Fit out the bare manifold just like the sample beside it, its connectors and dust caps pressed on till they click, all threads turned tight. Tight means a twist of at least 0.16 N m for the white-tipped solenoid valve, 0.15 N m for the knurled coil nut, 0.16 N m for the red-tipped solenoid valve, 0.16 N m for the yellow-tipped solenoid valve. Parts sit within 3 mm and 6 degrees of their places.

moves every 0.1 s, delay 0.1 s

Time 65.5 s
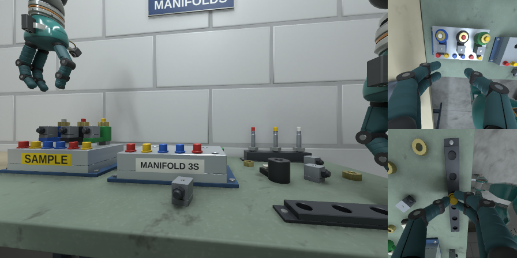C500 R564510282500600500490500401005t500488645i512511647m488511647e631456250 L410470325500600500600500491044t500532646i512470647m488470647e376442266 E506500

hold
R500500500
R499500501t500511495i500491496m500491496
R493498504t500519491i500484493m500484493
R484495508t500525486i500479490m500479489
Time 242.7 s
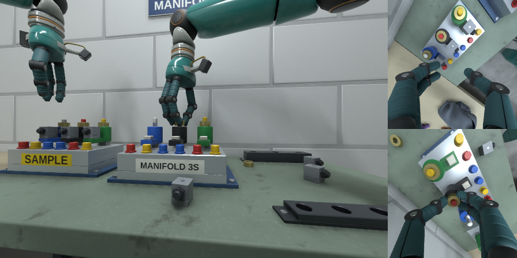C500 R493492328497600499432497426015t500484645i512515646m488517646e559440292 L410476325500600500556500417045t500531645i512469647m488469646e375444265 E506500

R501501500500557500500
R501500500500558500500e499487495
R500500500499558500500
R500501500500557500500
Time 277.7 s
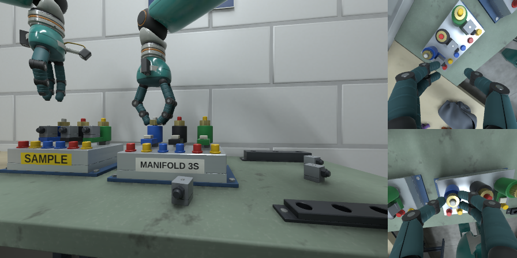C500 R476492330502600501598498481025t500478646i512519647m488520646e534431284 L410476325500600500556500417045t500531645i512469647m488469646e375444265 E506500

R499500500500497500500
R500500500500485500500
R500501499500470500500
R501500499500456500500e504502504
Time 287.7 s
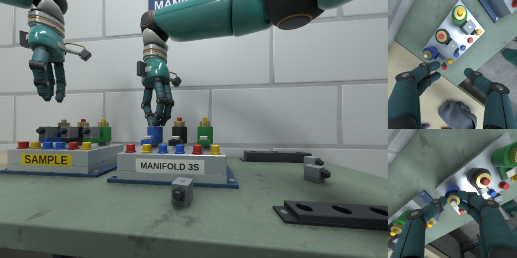C500 R476492330500600500576500434018t500482647i512517647m488519647e538447292 L410476325500600500556500417045t500531645i512469647m488469646e375444265 E506500

R500501500500517500500t500511495i500494497m500491497
R500500500499531500500t500514494i500491496m500489496
R501500500499545500500t500511495i500493497m500491497
R501500500500554500500t500511496e501494499
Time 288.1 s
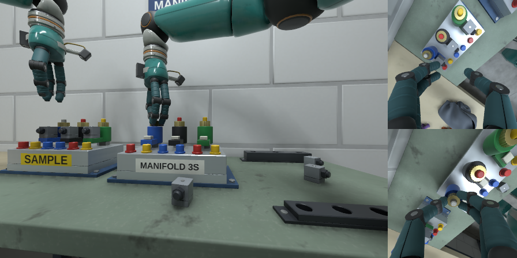C500 R476492330500600500541500409016t500484645i512516646m488517646e538447292 L410476325500600500556500417045t500531645i512469647m488469646e375444265 E506500

R501499500500557500500
R501499500500557500500t500512495i500492497m500491497
R501500500499557500500
R501499500499558500500e501494498
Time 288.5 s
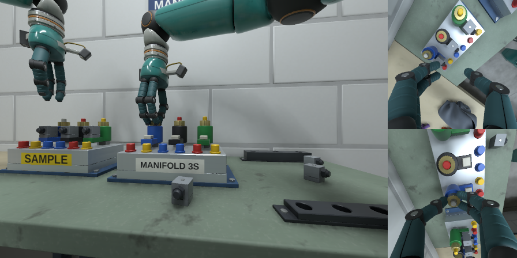C500 R477492330500600500457500410016t500484645i512516646m488517646e539445292 L410476325500600500556500417045t500531645i512469647m488469646e375444265 E506500

R500499500500558500500m500490497
R500499499500558500500i500491497
R500499499500557500500t500514494i500490496m500489496e501494498
R500499500499557500500
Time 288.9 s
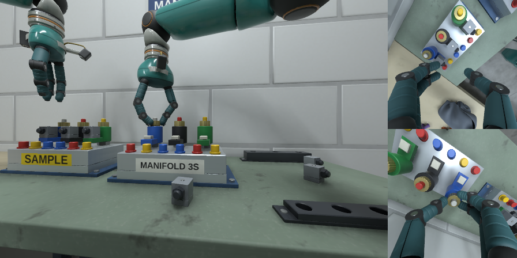C500 R477492330500600500403500474016t500484645i512516646m488517646e540443291 L410476325500600500556500417045t500531645i512469647m488469646e375444265 E506500

R500499500499558500500
R500499500500558500500e501493497
R500499500500558500500
R500499500500558500500
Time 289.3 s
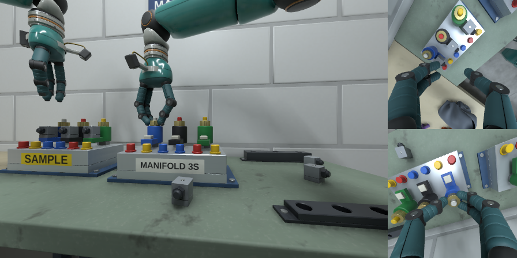C500 R477492329500600500418500557015t500484645i512516646m488517646e540441290 L410476325500600500556500417045t500531645i512469647m488469646e375444265 E506500

R500499501500558500500e498493497
R499499501500558500500
R499499501500558500500
R500499501499557500500e497493496
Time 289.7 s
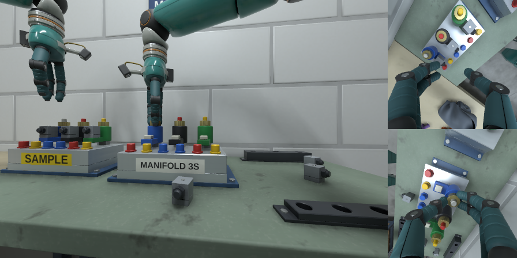C500 R476492329500600500480500598015t500484645i512516646m488517646e539439289 L410476325500600500556500417045t500531645i512469647m488469646e375444265 E506500

R500499501500557500500
R500499501500558500500
R500499501500558500500e497493496
R500499501500558500500
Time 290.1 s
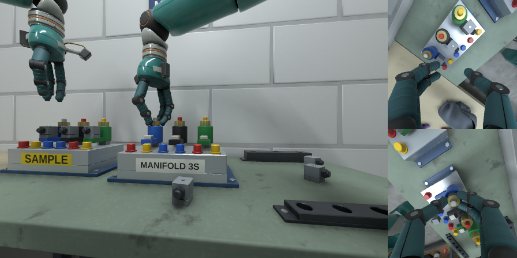C500 R476492329500600500570500571015t500484645i512516646m488517646e537436287 L410476325500600500556500417045t500531645i512469647m488469646e375444265 E506500

R500499501500558500500e496492495
R501499501500555500500t500510497i500493498m500492498
R501499501500547500500t500503499i500498499m500498499
R500499501500537500500t500499500i500501500m500501500
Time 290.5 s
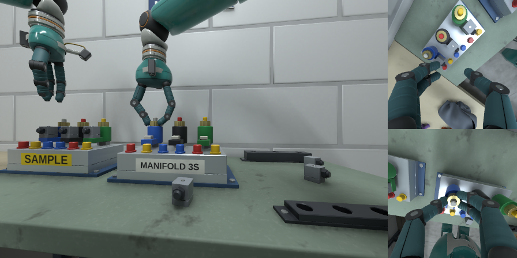C500 R476492330500600500600500507016t500483646i512516646m488517646e536433286 L410476325500600500556500417045t500531645i512469647m488469646e375444265 E506500

R500499500500521500500t500498500i500502500m500502500e497496497
R500499500t500497500i500504500m500503500
Rt500495500i500505500m500504500
Rt500495499i500505500m500505500
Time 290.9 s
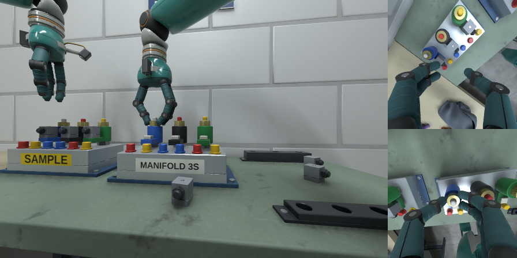C500 R476492330500600500598500481024t500479646i512520646m488521647e535432285 L410476325500600500556500417045t500531645i512469647m488469646e375444265 E506500

Rm500503500
Rt500498500m500501500
hold
R500501499
hold
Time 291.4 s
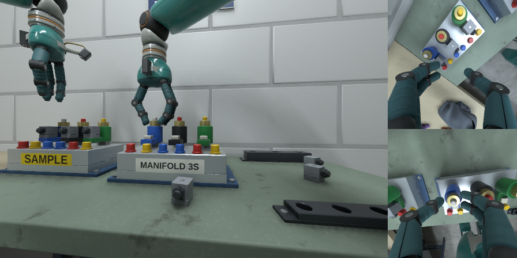C500 R476492330500600500598500481031t500475646i512523646m488523647e535432285 L410476325500600500556500417045t500531645i512469647m488469646e375444265 E506500

hold
R500500500500498500500
R500500500500485500500
R500500500500470500500
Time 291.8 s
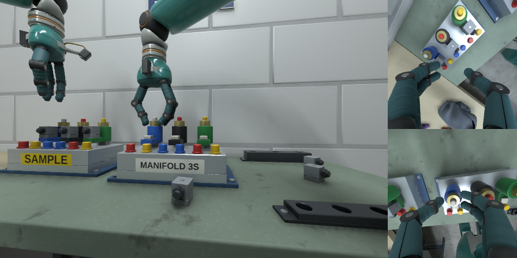C500 R476492330500600500598500482031t500475646i512523646m488523647e535432285 L410476325500600500556500417045t500531645i512469647m488469646e375444265 E506500

R500500499500456500500e503504503
R500500499500447500500
R500500499500443500500
R501500499500443500500e504505503
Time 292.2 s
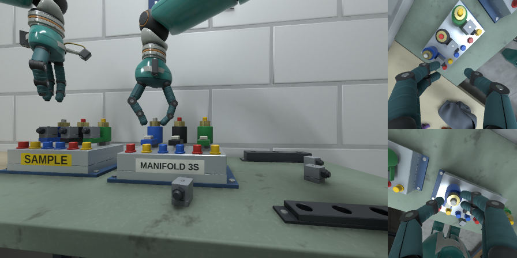C500 R476492329500600500586500552031t500475646i512523646m488523647e537436287 L410476325500600500556500417045t500531645i512469647m488469646e375444265 E506500

R501500499500443500500
R501500500501443500500
R501500500500442500500e504507503
R501500500500442500500
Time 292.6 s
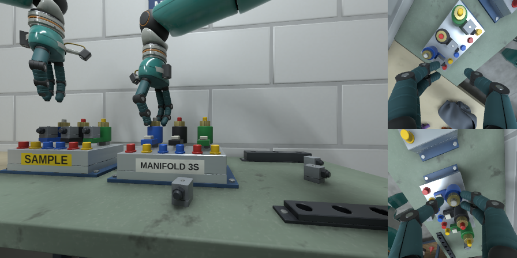C500 R476492329500600500516500599031t500475646i512523646m488523647e539438289 L410476325500600500556500417045t500531645i512469647m488469646e375444265 E506500

R501500500500443500500e503505502
R501500500500443500500
R501500501501442500500
R501500501500443500500e503505501
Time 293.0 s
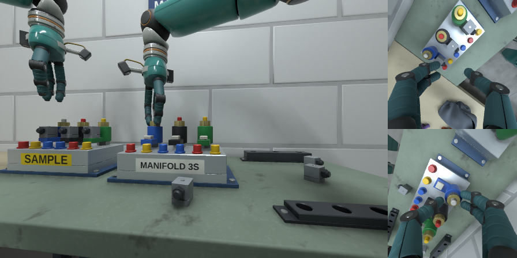C500 R477492329500600500444500583031t500475646i512523646m488523647e539440290 L410476325500600500556500417045t500531645i512469647m488469646e375444265 E506500

R501500501500443500500
R500500501500443500500
R500500501500442500500e499504501
R500500501501442500500
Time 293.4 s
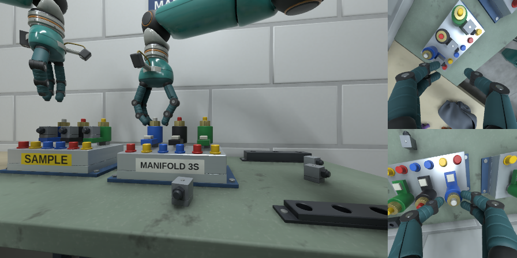C500 R477492330500600500401500511031t500475646i512523646m488523647e540443291 L410476325500600500556500417045t500531645i512469647m488469646e375444265 E506500

R499500501501443500500
R499500501500444500500t500505500i500496500m500496500e499504500
R499500500500451500500m500495500
R499500500500462500500t500506500i500496500m500495500
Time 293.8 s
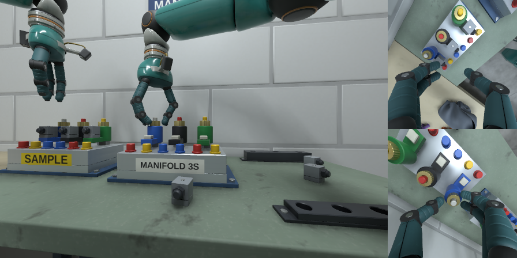C500 R477492330500600500427500431029t500476646i512523646m488523647e539444291 L410476325500600500556500417045t500531645i512469647m488469646e375444265 E506500

R500500500500479500500t500505500i500496500m500495500
R500500500t500505500i500496500m500495500
R500500500500499500500t500501500i500496500m500499500
R500500500500502500500t500502499i500500501m500499499
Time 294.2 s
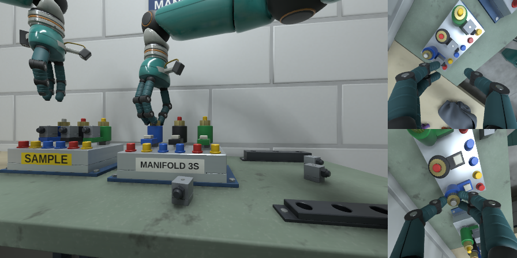C500 R477492330500600500456500410018t500482646i512518647m488518647e539445291 L410476325500600500556500417045t500531645i512469647m488469646e375444265 E506500

R500500500500515500500t500512496i500493498m500491497
R501501500500530500500t500521490i500486494m500484494
R501500499500544500500i500485494m500484494e502494499
R500500499500553500500t500520491m500484494
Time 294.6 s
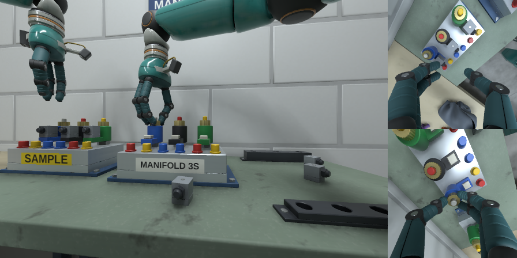C500 R477492330500600500437500422015t500484645i512517647m488517646e539445292 L410476325500600500556500417045t500531645i512469647m488469646e375444265 E506500

R500500499500557500500
R500499499499557500500e500495498
R500500499499557500500t500520491i500484494m500483494
R499500499500558500500t500522490i500483493m500482493e500492497
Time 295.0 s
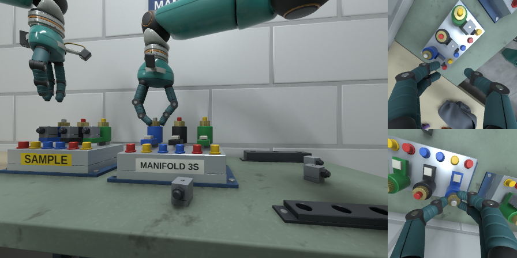C500 R477492330500600500400500504015t500484645i512516646m488516646e540442291 L410476325500600500556500417045t500531645i512469647m488469646e375444265 E506500

R499499499500558500500
R499499499500558500500t500523489i500483493m500482493
R499500500499557500500t500525487i500481492m500480492e497494497
R499499500499557500500
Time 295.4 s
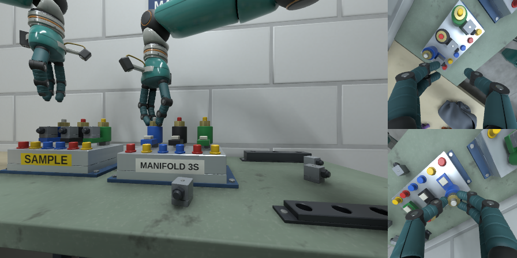C500 R477492329500600500431500572014t500484645i512516646m488516646e540440290 L410476325500600500556500417045t500531645i512469647m488469646e375444265 E506500

R499499500500554500500
R500499500500550500500e499493497
R500499500500542500500
R501499500500535500500t500526486i500480491m500479491
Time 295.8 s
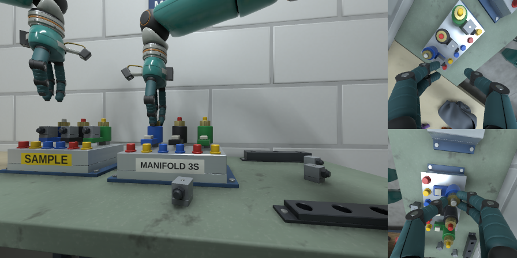C500 R476492329500600500512500599014t500484645i512516646m488516646e538437288 L410476325500600500556500417045t500531645i512469647m488469646e375444265 E506500

R502499500500532500500
R502499499499531500500
R502499499499529500500e500494497
R502499498500525500500
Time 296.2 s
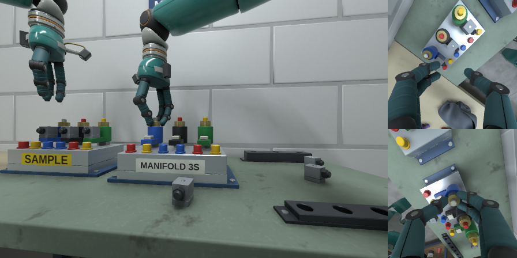C500 R476492329500600500551500586014t500484645i512516646m488516646e539437288 L410476325500600500556500417045t500531645i512469647m488469646e375444265 E506500

R502499498500516500500
hold
hold
R502499498500507499500
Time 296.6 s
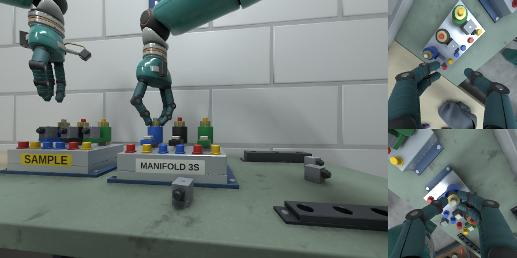C500 R476492329500600500570500571014t500484645i512516646m488515646e539435287 L410476325500600500556500417045t500531645i512469647m488469646e375444264 E506500

R502499498500514499500
R502500498499517500500
R502499498499516500500
R502499498499510499500
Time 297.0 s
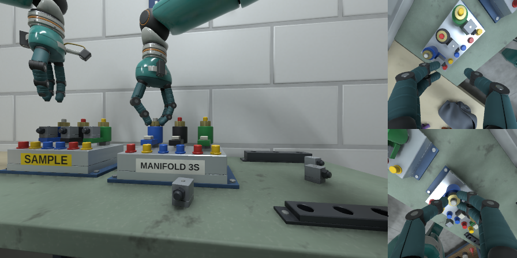C500 R476492329500600501581500559014t500484645i512516646m488516646e538435287 L410476325500600500556500417045t500531645i512469647m488469646e375444264 E506500

hold
hold
R502500498500501500500t500520491i500485494m500484494
R501498499t500507497i500495498m500494498
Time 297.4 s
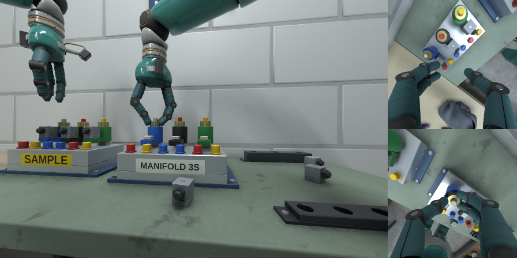C500 R476492329500600500585500552014t500484645i512515646m488516646e538435287 L410476325500600500556500417045t500531645i512469647m488469646e375444264 E506500

R501492500t500499500i500501500m500501500
R502484499499499500500
R508474499500494500500t500500499i500501500m500501500
R518474500500486500500t500493500i500507500m500507500e513486496
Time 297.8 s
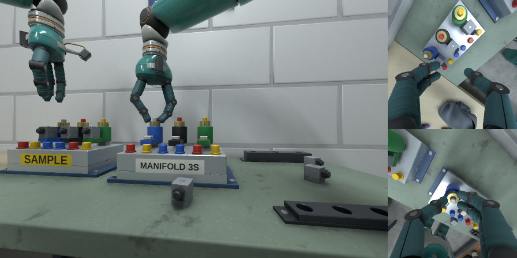C500 R477488329500600500585500553016t500483645i512516646m488517646e538433286 L410476325500600500556500417045t500531645i512469647m488469646e375444265 E506500

R534485501500474500500t500490500i500510500m500510500
R547498501500463500500m500508500
R555506502500456500500t500495500
R558508502500453499500e557504502
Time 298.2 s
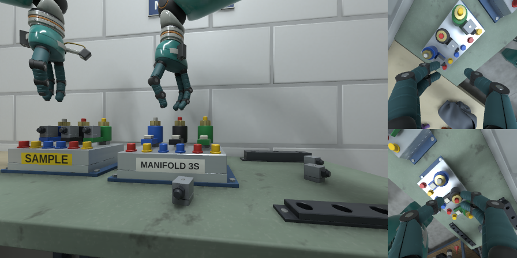C500 R493482329500600500553500585034t500474645i512525646m488525647e557430287 L410476325500600500556500417045t500531645i512469647m488469646e375444265 E506500

R559509502500453499500e555506498
R558509501500453500500e554509495
R558509501500453500500
R559507502500452500500
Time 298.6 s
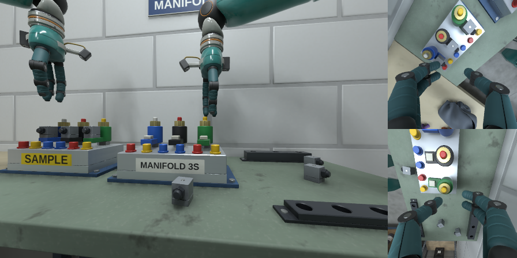C500 R516486330500600500494500600036t500473645i512526646m488526647e576432287 L410476325500600500556500417045t500531645i512469647m488469646e375444265 E506500

R559509502500452499500
R558509502500453499500e542513484
R558509502500453499500e538511482
R559508502500452500500e536511480
